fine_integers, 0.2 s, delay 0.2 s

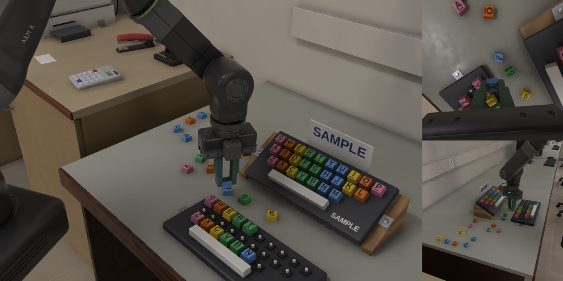R 357 -395 74, 0 1 -100, 58 -81 0, 20. Base. Camera -381 -640 654, 79 30 -53, 35 -94 0
35670,-39540,7376,-29838,-9616,-82,2018,0,0,0

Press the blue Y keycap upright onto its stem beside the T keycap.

28509,-47516,6881,-27649,-14953,-35,27,-1,-2,-1
